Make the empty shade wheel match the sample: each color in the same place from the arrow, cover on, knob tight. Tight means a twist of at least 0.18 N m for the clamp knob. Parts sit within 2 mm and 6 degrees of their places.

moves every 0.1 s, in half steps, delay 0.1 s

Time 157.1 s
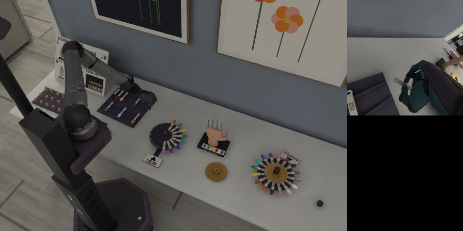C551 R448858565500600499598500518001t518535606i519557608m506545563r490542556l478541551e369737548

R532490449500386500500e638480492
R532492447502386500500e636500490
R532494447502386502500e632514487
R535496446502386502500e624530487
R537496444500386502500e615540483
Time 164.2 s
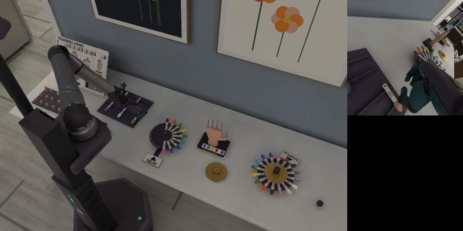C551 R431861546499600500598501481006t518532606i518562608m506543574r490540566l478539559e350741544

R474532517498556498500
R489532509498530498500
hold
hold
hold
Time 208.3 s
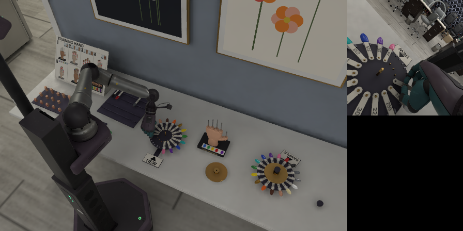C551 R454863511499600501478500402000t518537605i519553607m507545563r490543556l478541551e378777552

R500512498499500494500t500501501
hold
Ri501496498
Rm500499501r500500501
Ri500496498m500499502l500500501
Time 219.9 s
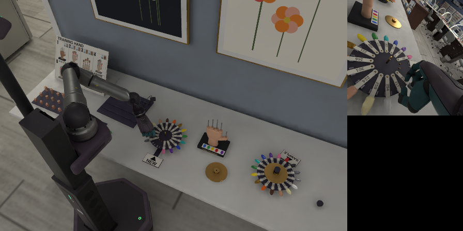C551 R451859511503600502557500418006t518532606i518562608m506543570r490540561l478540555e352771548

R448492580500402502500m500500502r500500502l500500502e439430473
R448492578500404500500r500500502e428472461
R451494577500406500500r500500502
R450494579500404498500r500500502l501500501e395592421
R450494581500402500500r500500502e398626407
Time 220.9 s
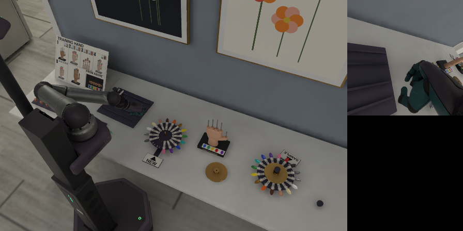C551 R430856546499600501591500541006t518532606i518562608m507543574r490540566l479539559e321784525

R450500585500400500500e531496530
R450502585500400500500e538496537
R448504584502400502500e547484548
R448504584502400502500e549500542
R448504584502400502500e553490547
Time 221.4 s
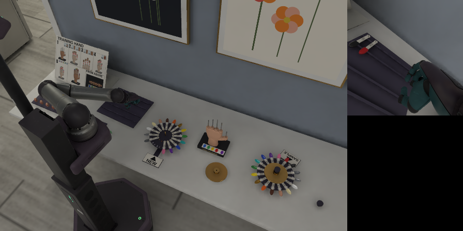C551 R419857564499600500542500591006t518532606i518562608m507543574r490540566l479539559e326784530

R450504585502400500500e556500541
R448506582502402500500e559490543
R450508583502402500500e562492542
R448510580500402502500e564494540
R450512581500402502500e568490540
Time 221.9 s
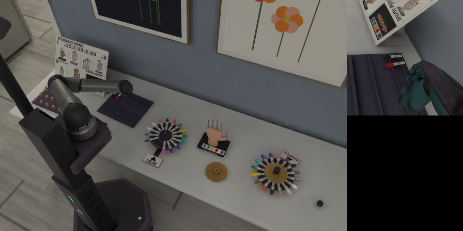C551 R408858582500600500472500596006t518532606i518562608m507543574r490540566l479539559e337783538

R451516577500406500500
R455520573502412500500
R463526558502428500500
R475534537502452502500e546510516
R486532518502474502500e533500512
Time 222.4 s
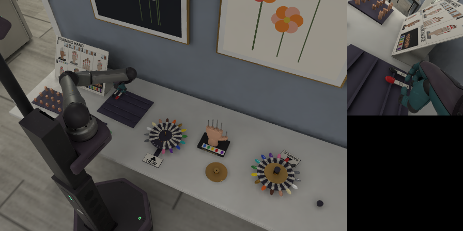C551 R398862599500600500419500559006t518532606i518562608m507543574r490540566l479539559e350784545

R495520507e519494508
hold
hold
hold
hold
hold
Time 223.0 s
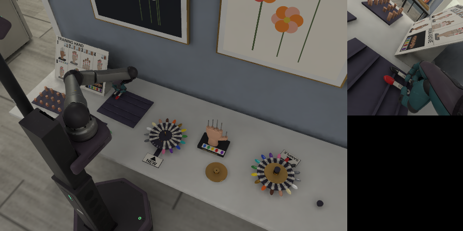C551 R396867601499600500413499549006t518532606i518562608m507543574r490540566l479539559e355784546

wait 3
R502504496500500498500
R503510494500502498500
R503516494
R502518496
R500516498
R500512498
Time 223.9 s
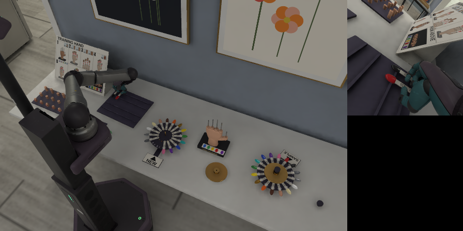C551 R397869601500600500414500550006t518532606i518562608m507543574r490540566l479539559e355785546

hold
hold
hold
Rt500504500i501495500
hold
Ri501495500
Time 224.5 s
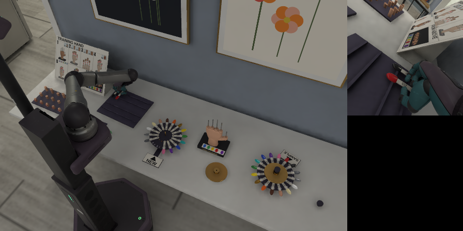C551 R397871601500600500414500550005t518533606i518561608m507543574r490540566l479539559e355785546

Rt500502501i500495500
Ri500497500
Rt500499499i500498498
Rt501502497i501496497m500500498r500500497l500500498
Rm500500497
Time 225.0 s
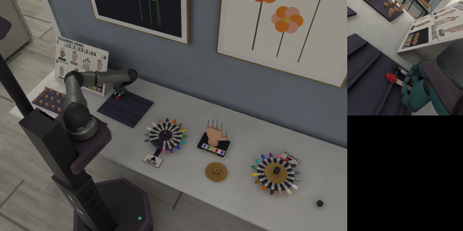C551 R397871601500600500414500550000t518535607i518557608m507543574r490540566l479539559e355785546

Rt500505498i501496499m500500497r500500497l501500497
Rm500500497r500500497
R500496498m500500497l501501498
R500486498i500495498m500500497r500500497l500500498
R505474495m500500497l500500498
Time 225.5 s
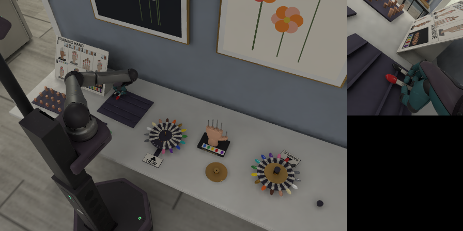C551 R397871601500600500414500550000t518535606i519556608m507543569r490540561l479540556e355785546

R526466483i501495497m500500497r500501497l500500498
R552468468e521494509
R576482457500498500500m500500497r500501498l500501498e541506511
R582496451e549516510
R563514463
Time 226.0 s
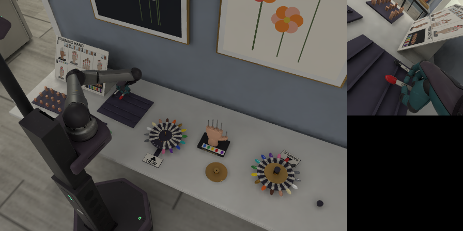C551 R405866596500600500413500550000t517535606i519556608m507543564r490541558l478540553e357783547

R537526478t501505497m500502499r500501499l500501499
R513526489
R503518494
R500508498r500501499
R500504498
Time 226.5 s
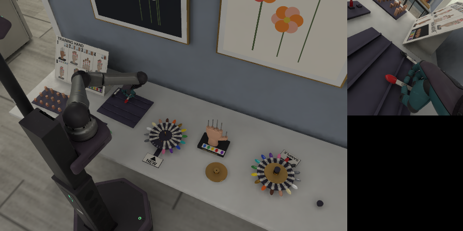C551 R412870593500600500413500549001t518535606i519556608m507545563r490542557l478542551e364786548

hold
hold
hold
Rt500504498i500497498
Rt500501499i500499499
Rt500499500i500501500
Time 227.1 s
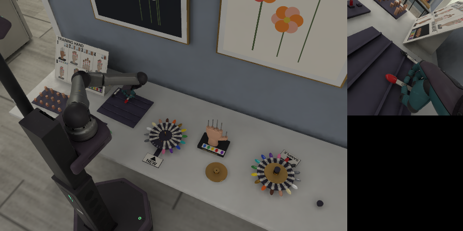C551 R412870593500600500413500549001t518535606i519556608m507545563r490542556l478542551e364787548

Rt500496501i500503500
Rt500494501i500505500
Rt500498500i499506500m500499504r500500503l500499501
Rm500498507r500499504l501497503
Rm500498507r500497504l501498505
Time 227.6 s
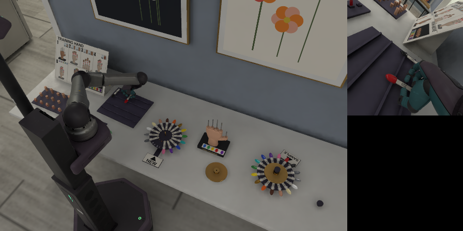C551 R412870593500600500413500549008t518530607i518561608m507545564r490542557l478541551e364787548

Rm500500506r500498505
R500494498m500500505r500500504l500500502
R500490498r500500504l500500502
R500480498
R500472498r500500502l500500502
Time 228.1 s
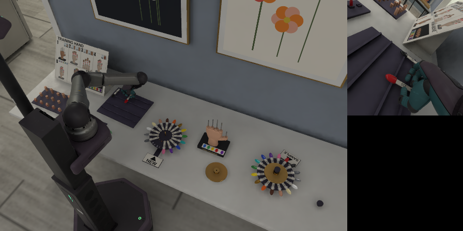C551 R412870593500600500413500549007t518531606i518563608m507543573r490540564l478539557e364786548

R500476498
R500486498500500502500l500500502
hold
hold
hold
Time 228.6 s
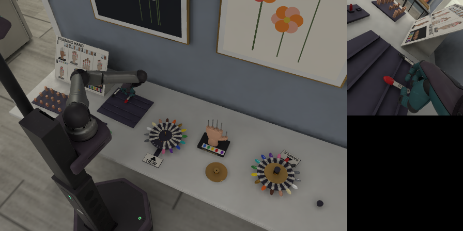C551 R411867593500600500413500550007t518531606i518563608m507543574r490540566l478539560e363784548

R487494505t500502499i500498499l501500500e490504497
R472490513t500504498i501495498m500500498r500500498l501500498
R446488528t500501499i500498499m499500500r499500500l501500500
R425490541t500499501i500501501r500500501e455486491
R405492553l500500501e449486488
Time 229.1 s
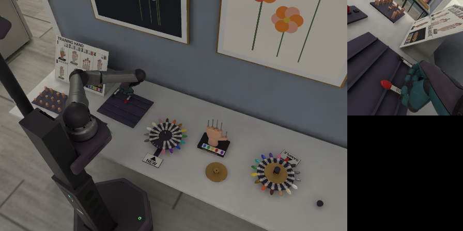C551 R408866595500600500413500550003t518534605i518560607m506543573r490540565l479539559e361784548

R403496555e451490486
R422504543e463496488
R448512528e481506492
Re493508495
R492506503
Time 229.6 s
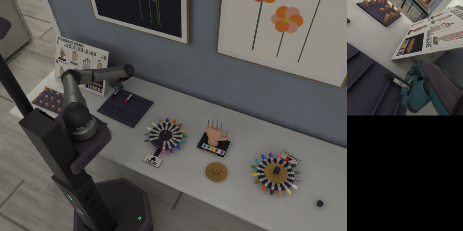C551 R391866605500600500413500549006t518532606i518562608m506543574r490540566l479539560e352782546

hold
hold
R499506494
R499512492
R501518492500500498500
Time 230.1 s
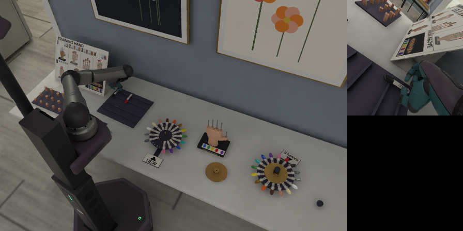C551 R389867606500600500413500549006t518532606i518562608m506543574r490540566l479539560e352783545

R501518494
R500516498
R500510498
R500506498
hold
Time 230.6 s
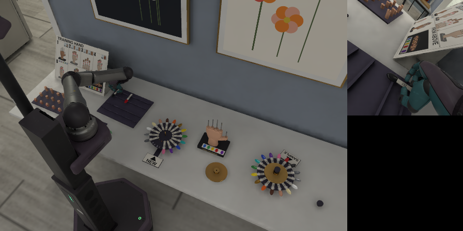C551 R389871605500600500413500550006t518532606i518562608m506543574r490540566l479539560e352785545

hold
hold
Rt500505500i500495500
hold
Ri501494500
Ri501494500
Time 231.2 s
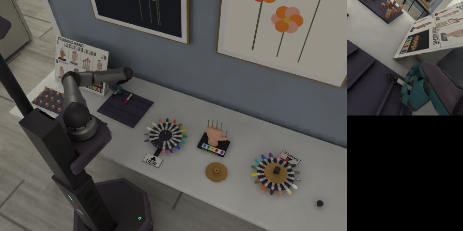C551 R389871605500600500413500549000t518536607i518559609m506543574r490540566l479539560e352785545

Rt500498499i500498498
Rt500501498i500497497m500501498r500500498l500500498
Rm501500497r500500497
Rt501504498i501497499m501500497l501500497
R500496498m500500497r500500497
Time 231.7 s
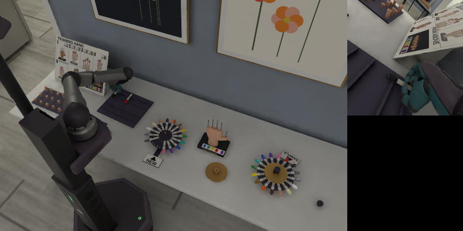C551 R389871605500600500413500550000t517535606i519556607m506543571r491540564l479539558e352785545

R500484498i501497499m500500497r500500497l501500497
R499472494t500504499i500496499m500500497
R494462469t500505498m500500497r499500497l500500498
R487464438m500500497l500500498e450484482
R478474399t501506497m500500497r500501497l500501498e431490470
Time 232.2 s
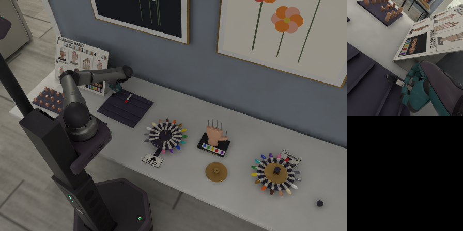C551 R389867603500600500413500549000t517535606i519555607m507544567r490540560l479539554e350783545

R472486376e422496461
R471498372500500502500m500501498r500501498l500501498e428500459
R473508384e442506463
R483522421
R491532457m500501499r500501499l500501499
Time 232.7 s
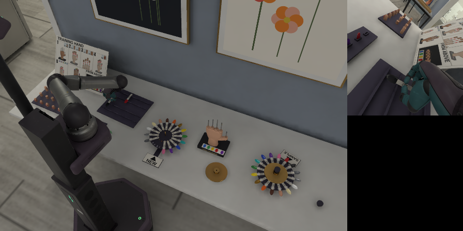C551 R383865580500600501413500550000t518535607i519555607m507544563r490541557l479540552e336781538

R496530481
R499520492
R500510496r499501499
hold
hold
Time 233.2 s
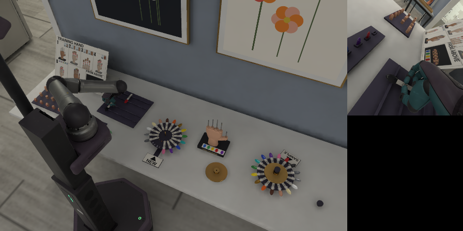C551 R382870576500600500413500550000t518535607i519555607m507545562r490542556l478541551e334784536

hold
Rt501504498
Rt500501499i500499500
Rt500499500i500501500
Rt500497500i500503500
